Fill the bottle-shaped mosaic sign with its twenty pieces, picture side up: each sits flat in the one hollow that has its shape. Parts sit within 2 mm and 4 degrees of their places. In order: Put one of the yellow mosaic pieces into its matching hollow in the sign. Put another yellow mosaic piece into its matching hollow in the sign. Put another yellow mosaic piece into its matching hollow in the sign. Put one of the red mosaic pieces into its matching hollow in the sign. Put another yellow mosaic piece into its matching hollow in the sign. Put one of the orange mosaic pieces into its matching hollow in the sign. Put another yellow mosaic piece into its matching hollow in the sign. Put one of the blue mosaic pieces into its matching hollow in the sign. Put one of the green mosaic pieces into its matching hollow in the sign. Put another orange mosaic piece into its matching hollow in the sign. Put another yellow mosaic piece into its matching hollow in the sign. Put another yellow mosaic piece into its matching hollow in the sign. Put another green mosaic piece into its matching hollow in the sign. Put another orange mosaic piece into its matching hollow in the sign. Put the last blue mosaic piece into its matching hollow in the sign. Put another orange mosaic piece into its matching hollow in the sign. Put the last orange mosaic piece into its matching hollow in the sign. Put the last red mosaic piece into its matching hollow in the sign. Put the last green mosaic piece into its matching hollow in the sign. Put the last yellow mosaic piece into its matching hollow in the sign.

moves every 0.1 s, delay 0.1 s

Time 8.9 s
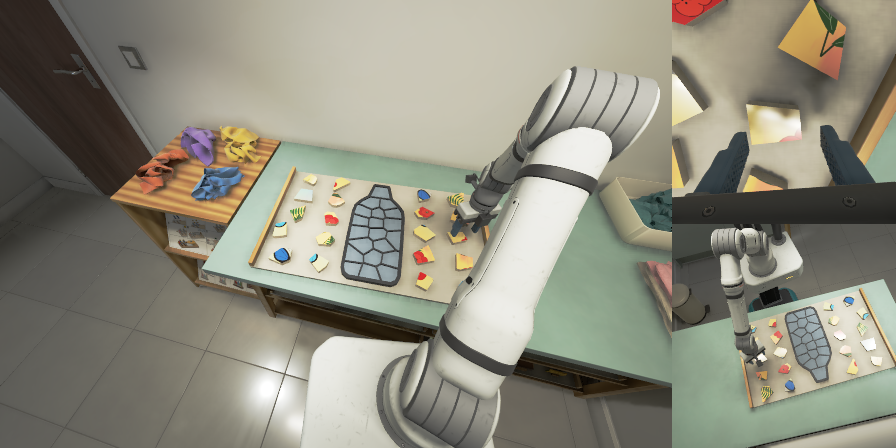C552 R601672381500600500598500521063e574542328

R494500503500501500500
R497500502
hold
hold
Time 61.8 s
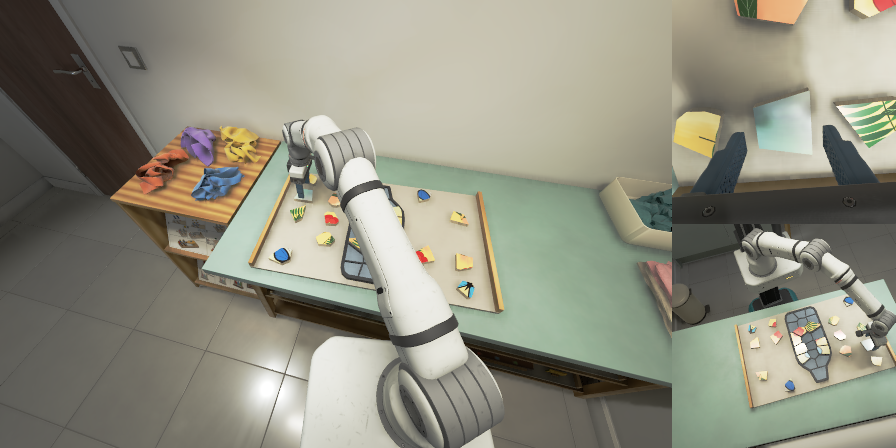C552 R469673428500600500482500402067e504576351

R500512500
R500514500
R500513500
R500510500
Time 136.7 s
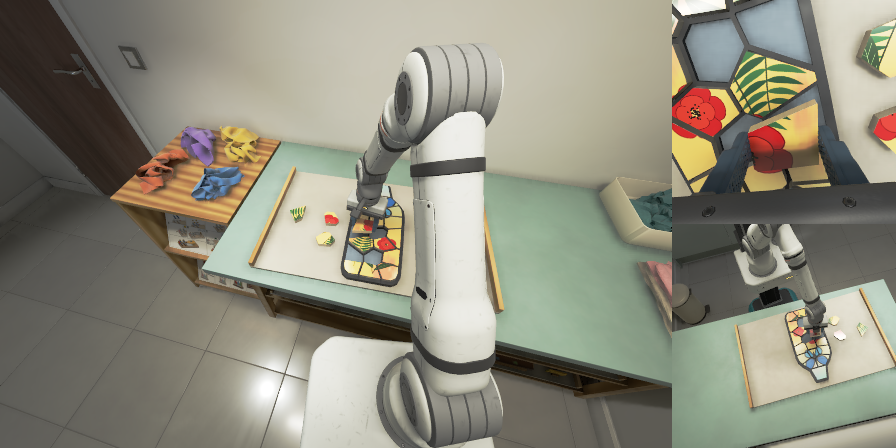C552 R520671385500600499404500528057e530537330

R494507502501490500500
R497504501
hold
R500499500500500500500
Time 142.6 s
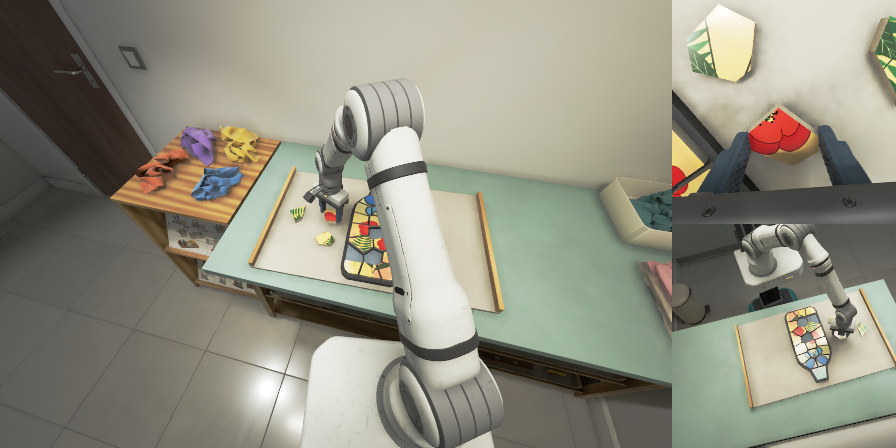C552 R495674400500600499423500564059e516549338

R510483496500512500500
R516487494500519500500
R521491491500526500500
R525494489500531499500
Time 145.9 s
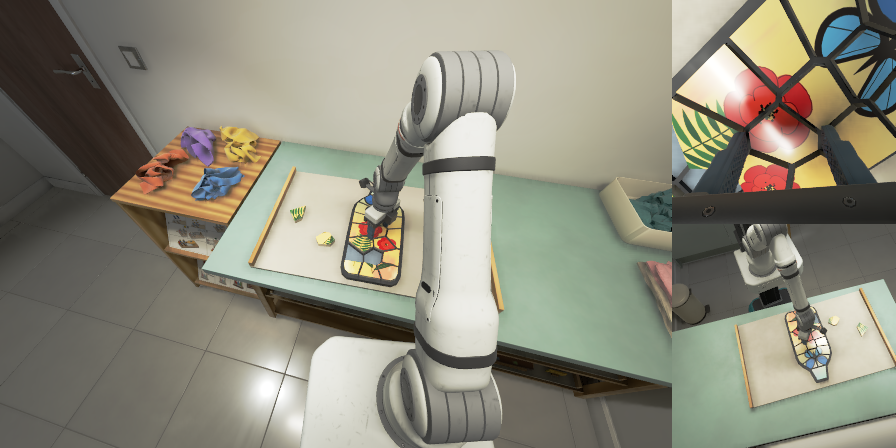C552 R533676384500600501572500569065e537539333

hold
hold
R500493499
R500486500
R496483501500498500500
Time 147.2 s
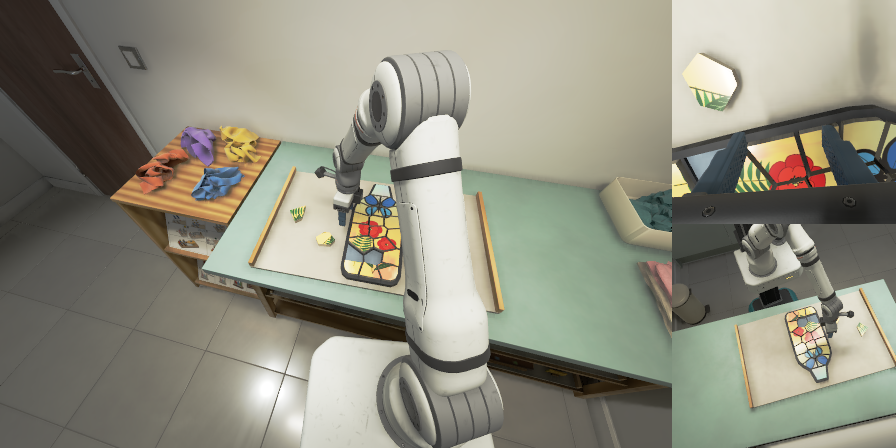C552 R501666393500600500523500597065e520540332

R443500518500471501500
R443502518500471500500
R445505516500472500500
R453509514500476501500
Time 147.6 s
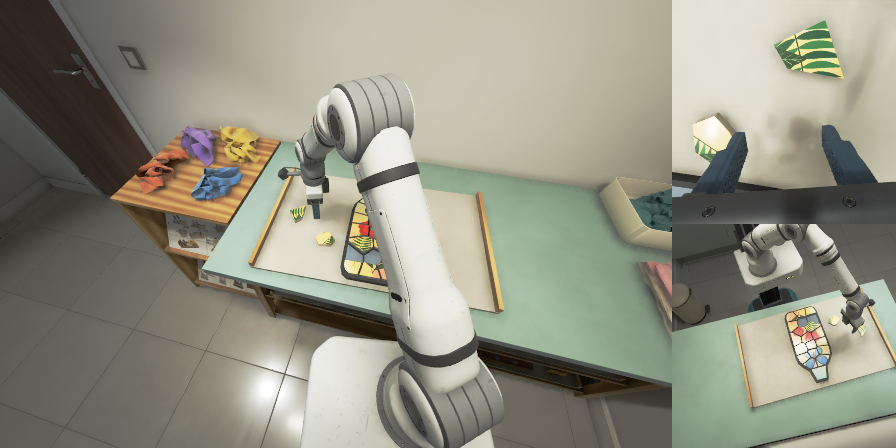C552 R476667401501600499480501598065e508550336

R463512511500482501500
R476512508500488501500
R486510505501493501500
R494505502501497500500
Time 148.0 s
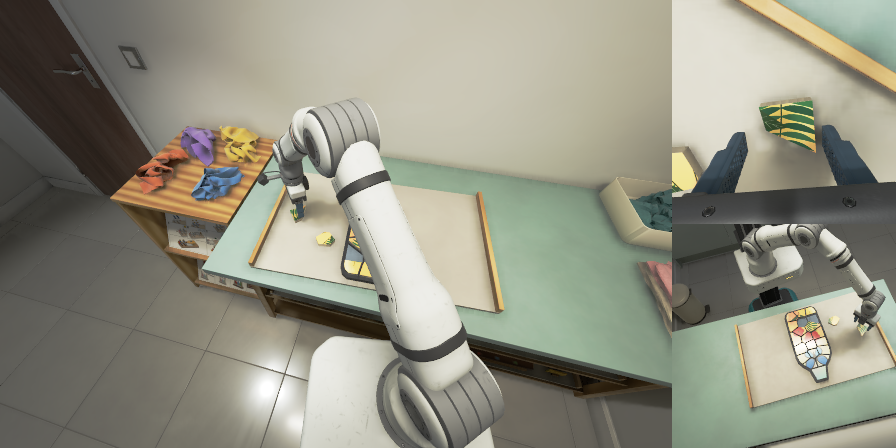C552 R465672404500600499460501592065e501558339

R498502500500499500500
R500500500
hold
hold
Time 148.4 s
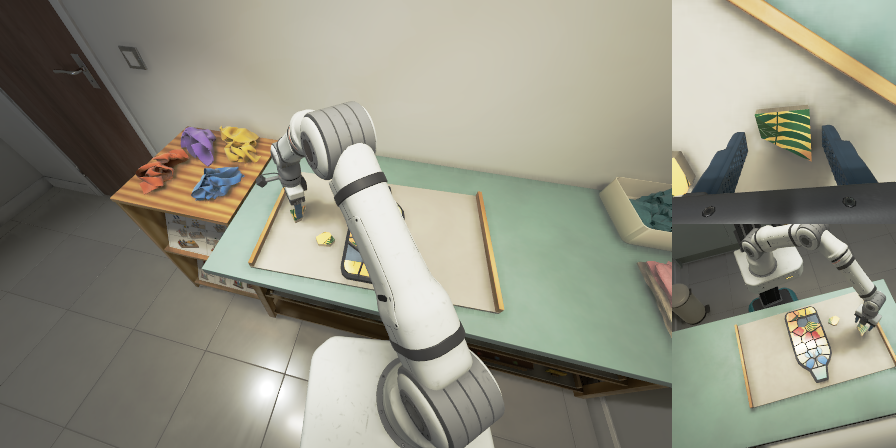C552 R464673404500600499459501591065e500558339

hold
R500506500
R500512500
R500515500
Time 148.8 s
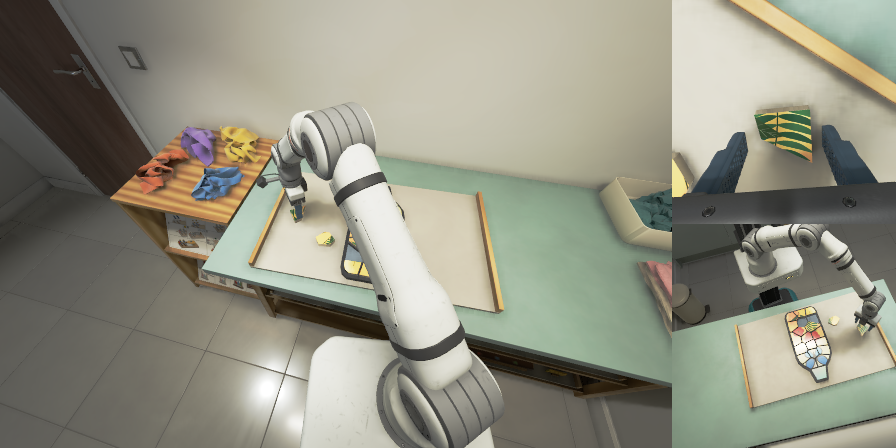C552 R464675404500600499459501591065e500560340

R500513500
R500510499
R500507500
R500504500
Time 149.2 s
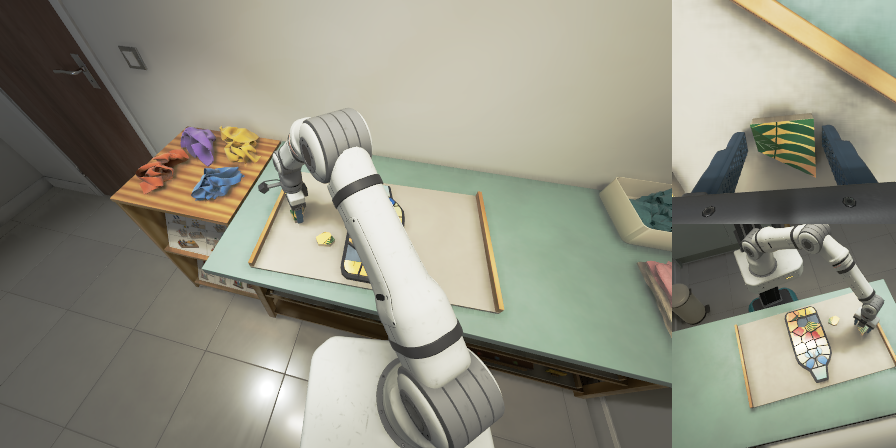C552 R464680404500600499460501591065e499562342

R500502500
hold
R500500500500500500470
hold
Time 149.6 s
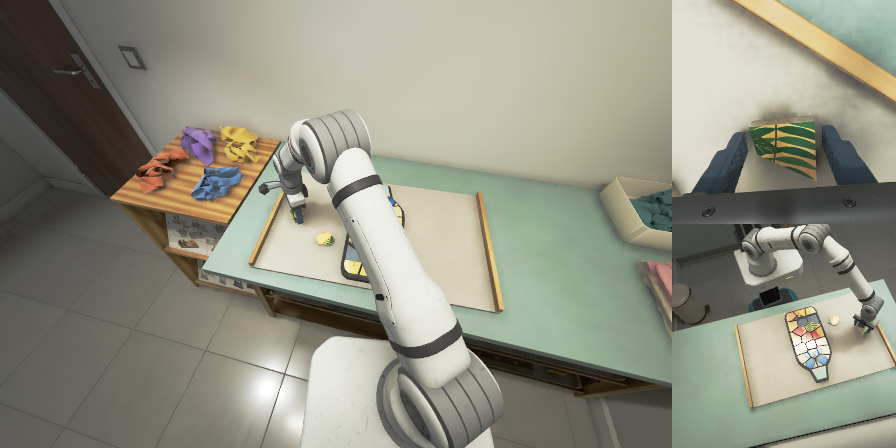C552 R464681404500600499460501591065e499563342

hold
hold
hold
hold
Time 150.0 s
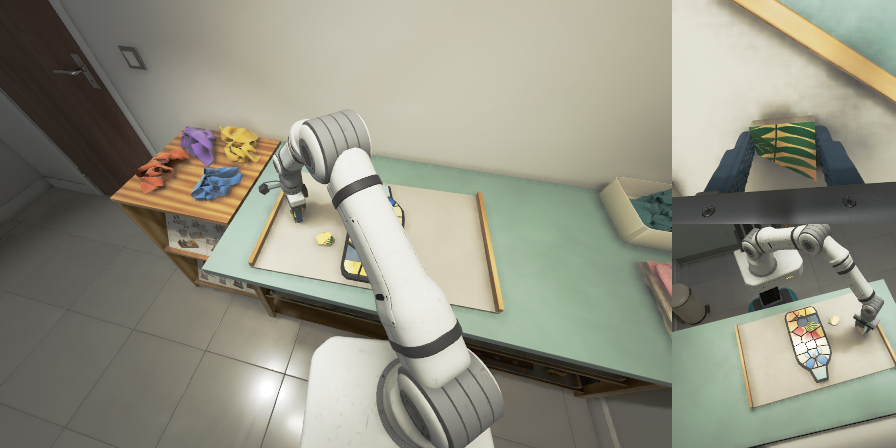C552 R464681405500600499460501591052e499563342

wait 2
R500492499
R501484499500499500500
R503479497500498500500
R508479493500496500500
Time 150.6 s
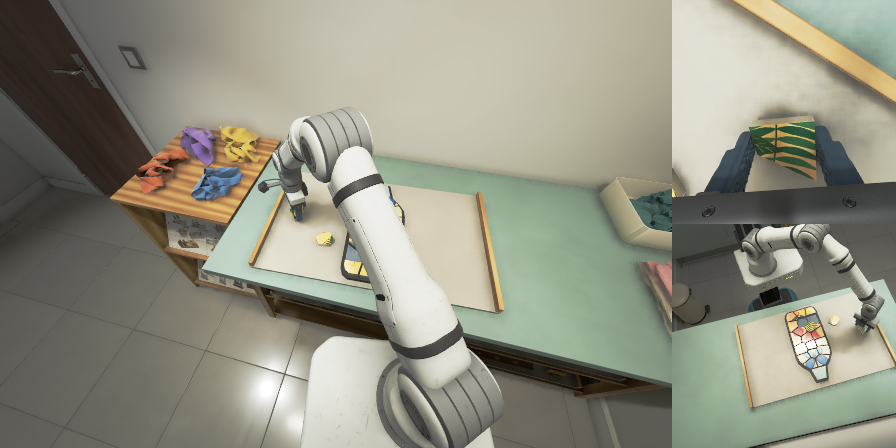C552 R464676404500600499459500591052e500559340

R515482486500491500500
R523486480500487500500
R531491472500483500500
R537495467500479500500
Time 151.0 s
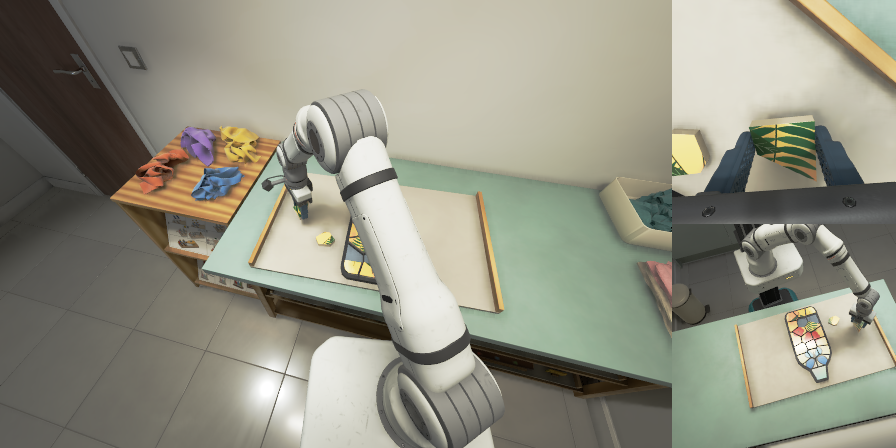C552 R472670397499600500445500584052e506548334

R540498465500477499500
R540499464499477499500
R540500464499477499500
R541500465500477500500
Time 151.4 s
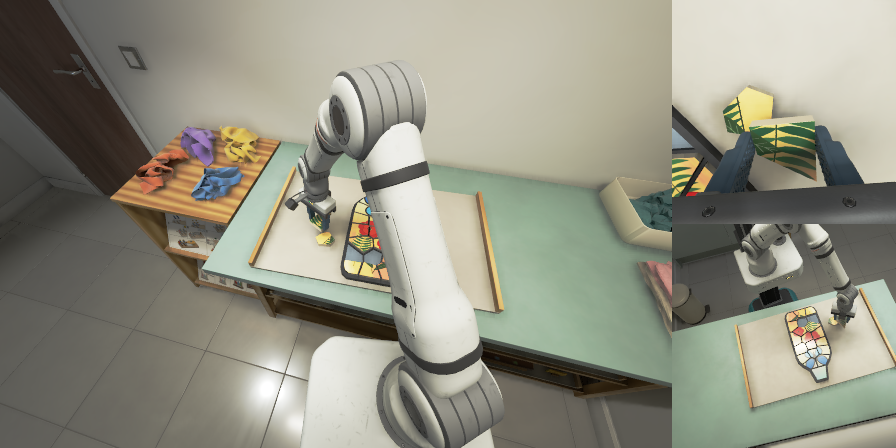C552 R490669382500600499420500560052e515537326

R541501465500477500500
R539503466500478500500
R533505470499481499500
R526507477499485499500
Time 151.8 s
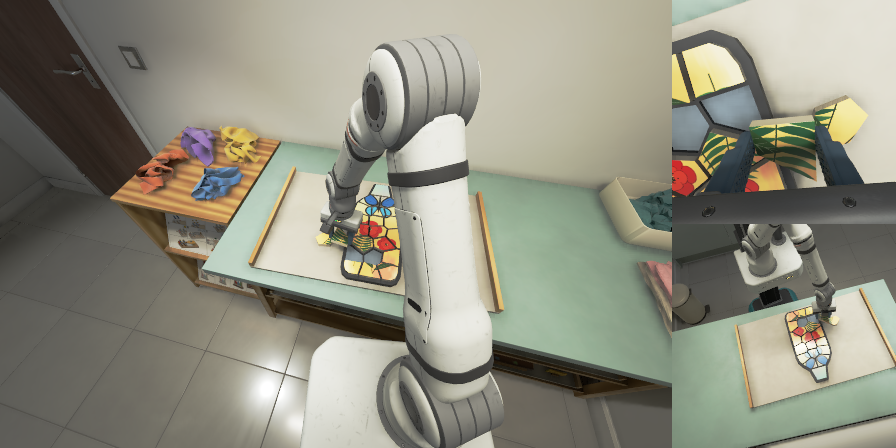C552 R507670368500600500405500531052e523531321

R517507485500490500500
R510506491500494500500
R505503496
hold
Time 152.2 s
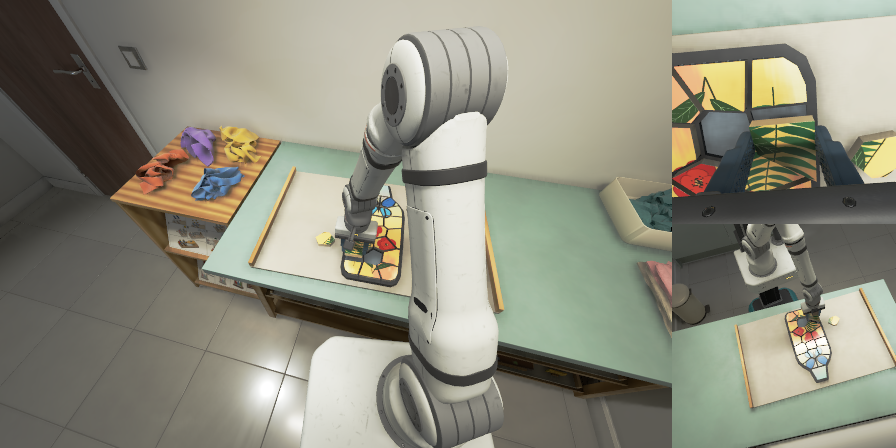C552 R514672362500600499402500517052e525531321

hold
hold
R500504499
R500509499
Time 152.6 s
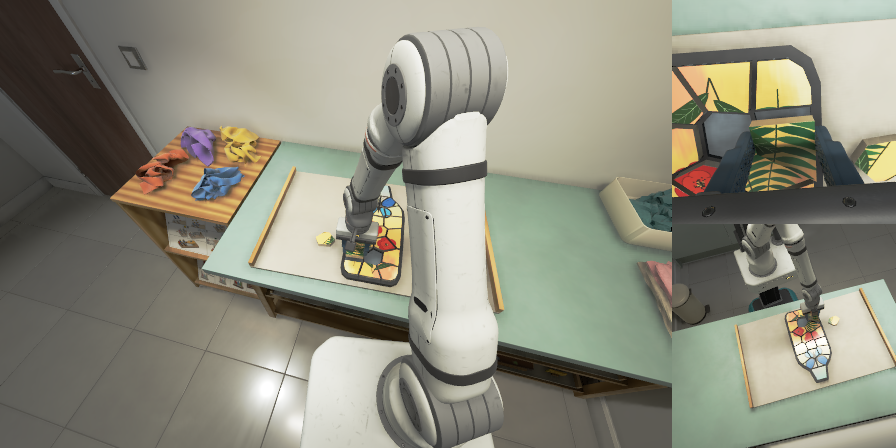C552 R514673362500600499402500517052e525531321

R500510500
R499508501
R500506500
R500505500
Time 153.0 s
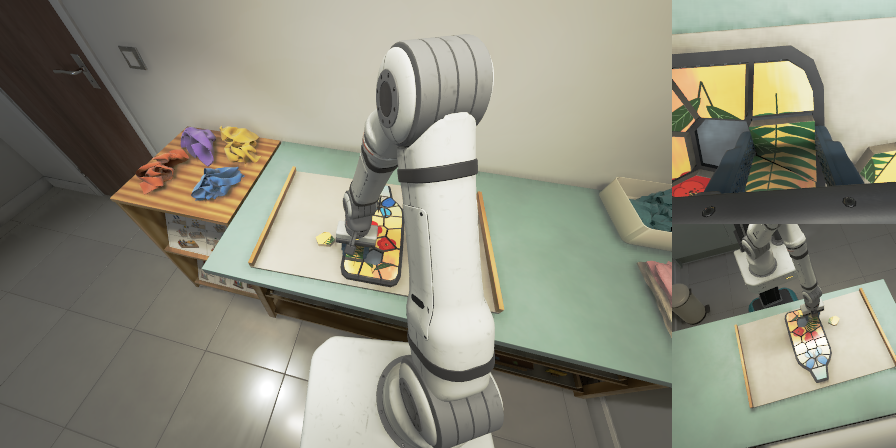C552 R514677361500600499402500518052e524533324

R500503500500499500500
R500501500500499500514
R500500499500500500506
hold
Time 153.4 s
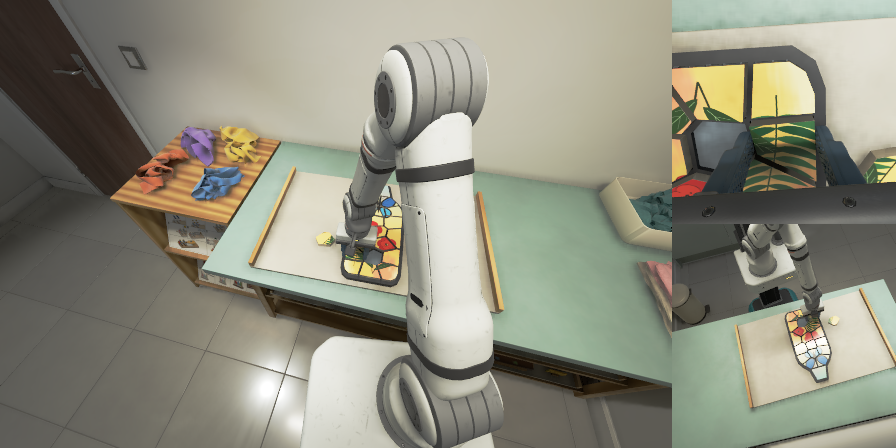C552 R514678361500600499401500517063e524534325

R500500500
hold
hold
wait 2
R500493500
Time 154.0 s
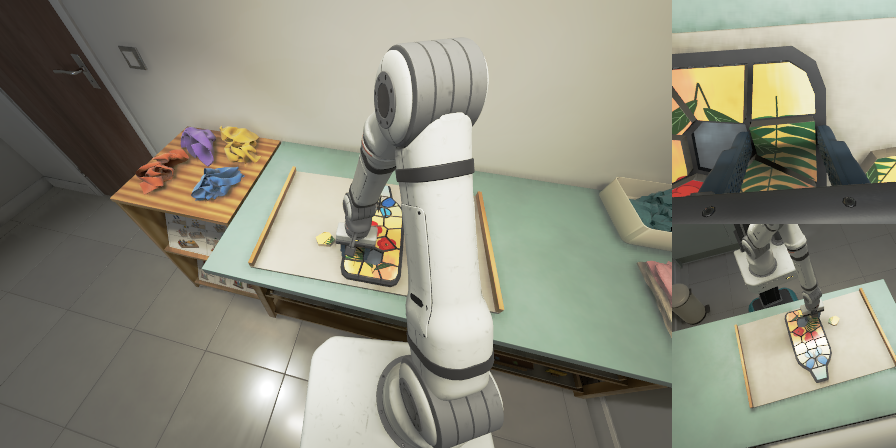C552 R514678361500600499401500517058e524534325

R500486500
R497483502500503500500
R492484505500507500505
R484486511500514500500
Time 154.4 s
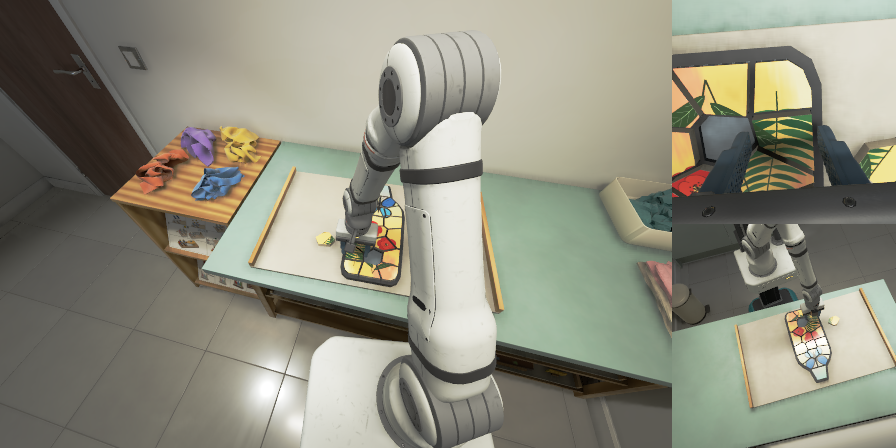C552 R513673362500600499402500520058e524531321

R477489516500522500500
R469494522500529500500
R464500526500534500500
R466505524500531500500
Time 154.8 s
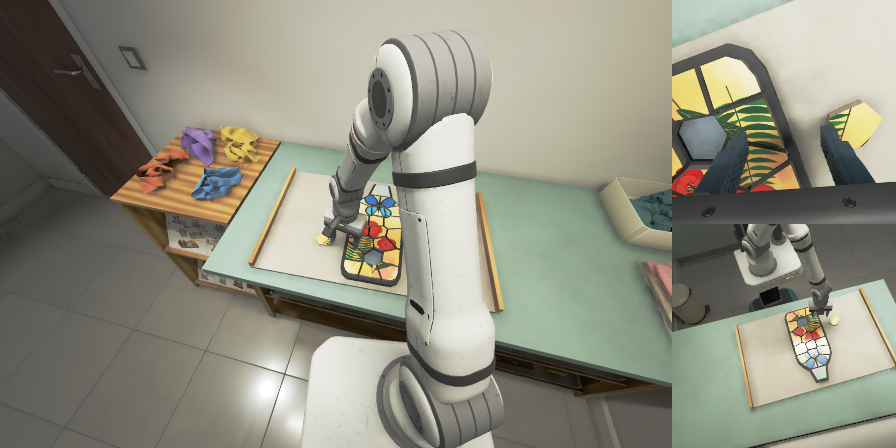C552 R501669370500600499415500553063e519533323

R473508519500525500500
R482508512500517501500
R490507508501510501500
R496503504501505500500
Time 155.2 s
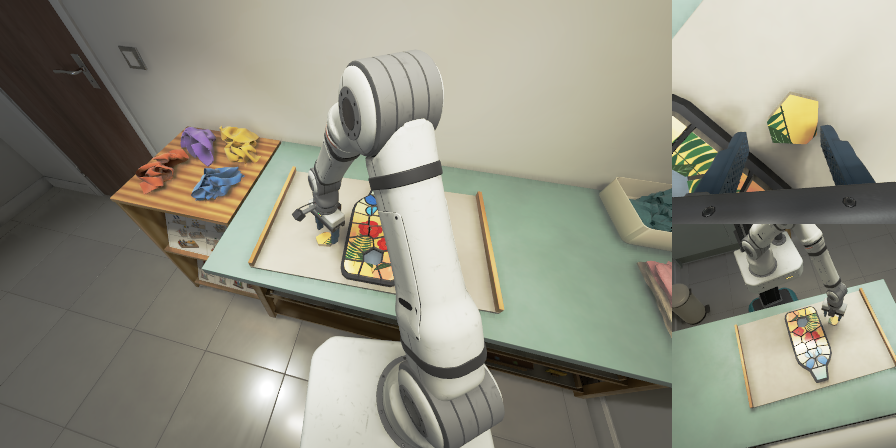C552 R491672377500600499438501578063e514538327

hold
hold
R500500499
R500501500
